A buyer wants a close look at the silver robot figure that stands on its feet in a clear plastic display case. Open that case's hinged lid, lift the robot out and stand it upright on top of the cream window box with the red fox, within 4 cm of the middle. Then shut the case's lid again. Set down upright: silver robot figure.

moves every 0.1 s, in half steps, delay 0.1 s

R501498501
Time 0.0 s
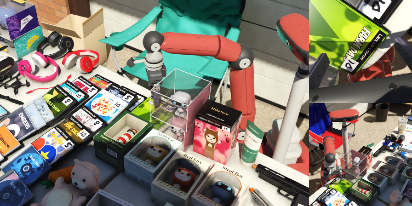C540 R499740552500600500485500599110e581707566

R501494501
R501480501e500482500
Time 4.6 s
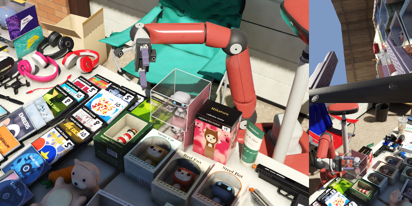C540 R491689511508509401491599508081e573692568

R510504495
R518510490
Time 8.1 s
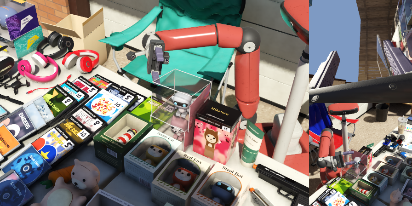C540 R503683509507487401484598486072e586690568

R517482508501506540500
R516484509500506538496
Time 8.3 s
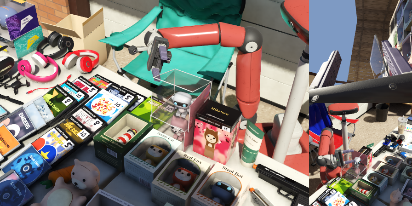C540 R504681510507488401470594487069e587690568

R516484509500504538500
R516484509502504538496
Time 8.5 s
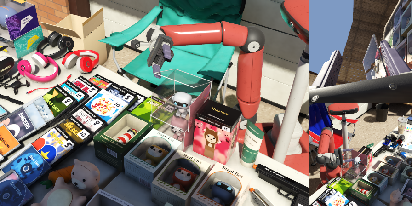C540 R506679511506490401456589488065e589690568

R516484512502504538500
R517484514502504538500
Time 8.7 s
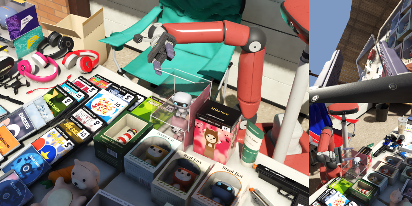C540 R507678511506491401443582489061e591689568

R519482515502506538500
R522480518501506540500
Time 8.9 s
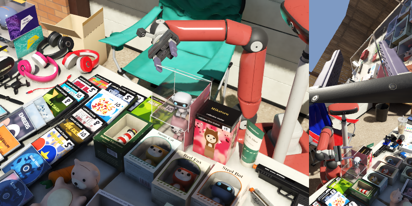C540 R509676512506493400432573491061e592689568

R525480521502504538500
R526480522504504537504
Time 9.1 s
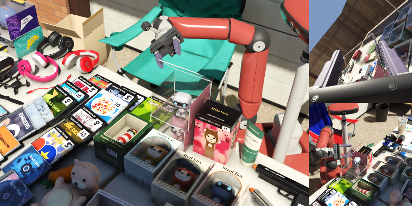C540 R511674514504495400422562493061e595689568

R528480526504506537500
R529482530502504538500
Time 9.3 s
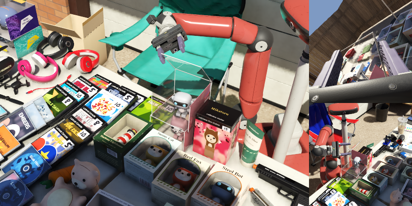C540 R514672516503497400414550495065e597689568

R532484536505502538500
R534488540505502538500
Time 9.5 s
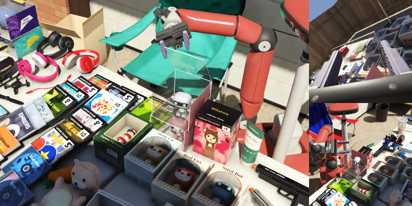C540 R517670519502498400407537498065e600689568

R537494546505502538500
R540500548505500538504
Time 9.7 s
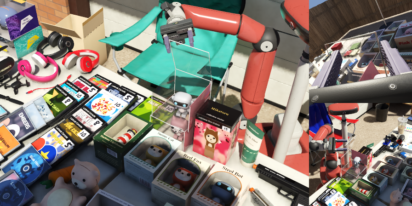C540 R520669523501501400403523499065e603690568

R540506551507502537500
R540512551508506535515
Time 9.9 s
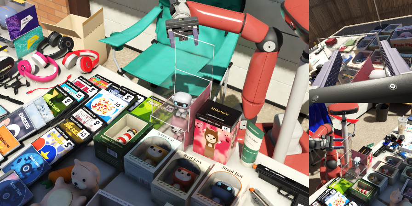C540 R525669529500503400400509500065e606690568

R536518561514514529500
R532524568518520522504
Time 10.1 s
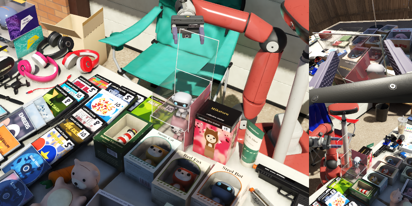C540 R529671534497506400400496502080e610691567

R530536570520522514500e554512504
R533548564520522508500e564518522
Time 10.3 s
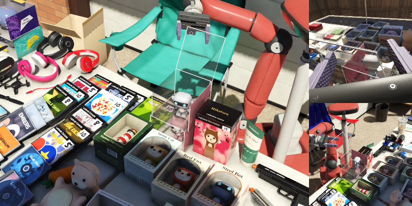C540 R532673541489512401401486509084e615692566

R531562557520518502500e566520529
R528574549518514498500e551518518
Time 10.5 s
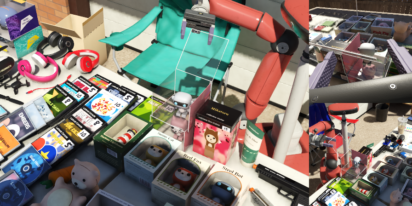C540 R536678548480518404403482516084e622693569

R519574535515508495500
R512568522513506495508
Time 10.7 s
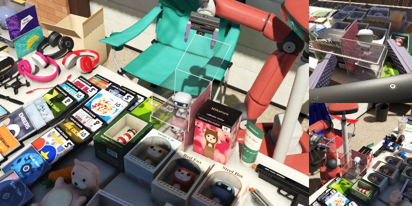C540 R539686554475524406404481520084e628695571

R506552511507504498500
R502536504503502500500
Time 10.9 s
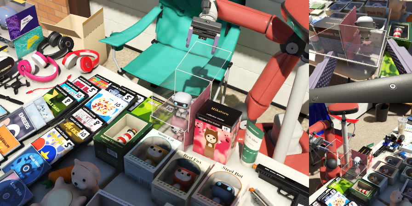C540 R541694556474529408404482522085e631696570

R499520501
hold
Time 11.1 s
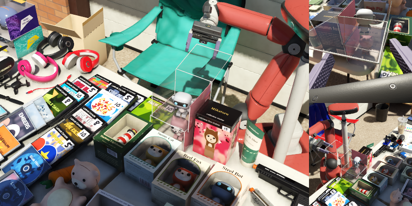C540 R541698557473530409404481522092e632697570

R499500501
hold
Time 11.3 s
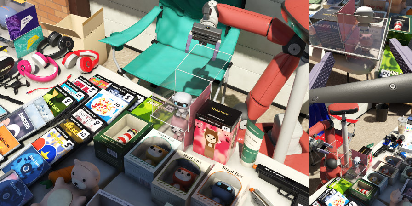C540 R541699557473530409404482522092e632697570

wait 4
R496502499
hold
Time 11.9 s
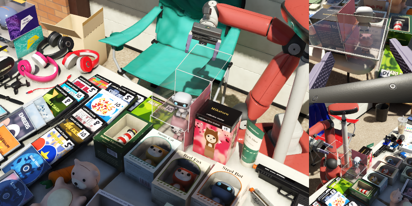C540 R541699557473530409404482522092e632697570

R497500500
hold
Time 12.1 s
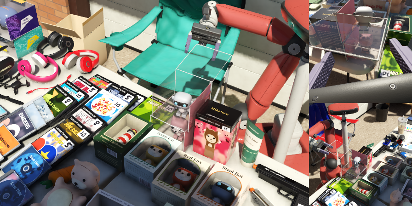C540 R541699556473530409404482522092e632697570

hold
R479504516500504494497
R458508532498510490493
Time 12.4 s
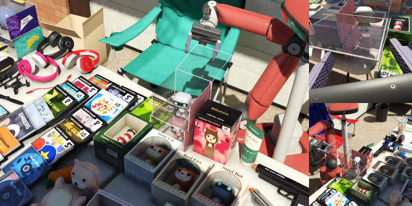C540 R541699556473530409404482522092e632697570

R440510546495514487500
R434510553494516486495
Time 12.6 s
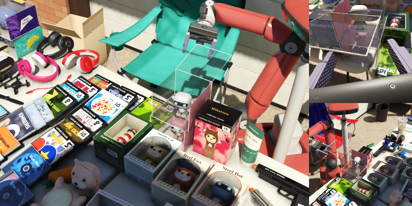C540 R537700560471531409405485526085e628695570

R428512556494516483500
R426508549498518482496
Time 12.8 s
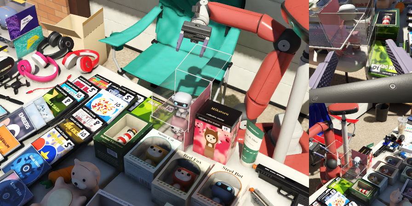C540 R530701565467530411406491531080e621693571

R428490515508520483500
R431468476518522484496
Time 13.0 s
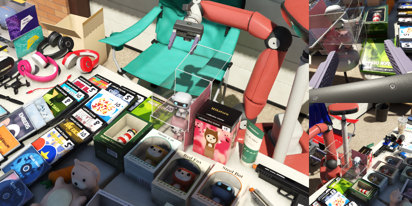C540 R522702571464532412407498537076e613691572

R438456452525522485500
R443454446528522485497
